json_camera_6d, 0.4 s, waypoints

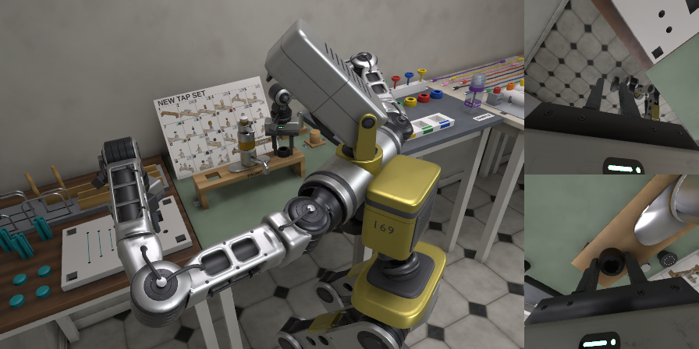R 74 -81 1268, 8 82 56, -99 1 13, 44. L -256 132 830, 8 82 56, 51 -52 68, 28. Base. Camera 1535, -8 -82 -56
{"right": {"position": [0.074, -0.081, 1.268], "rotation": [-0.106, 0.568, -0.816, -0.991, 0.007, 0.133], "gripper": 0.044}, "left": {"position": [-0.256, 0.132, 0.830], "rotation": [-0.854, -0.234, 0.465, 0.514, -0.518, 0.684], "gripper": 0.028}, "base": [0.000, 0.000, 0.000]}

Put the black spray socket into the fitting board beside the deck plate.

{"right": {"position": [0.074, -0.080, 1.268], "rotation": [-0.106, 0.568, -0.816, -0.991, 0.006, 0.132], "gripper": 0.039}, "left": {"position": [-0.256, 0.132, 0.830], "rotation": [-0.854, -0.234, 0.465, 0.514, -0.518, 0.683], "gripper": 0.028}, "base": [0.000, 0.000, 0.000]}
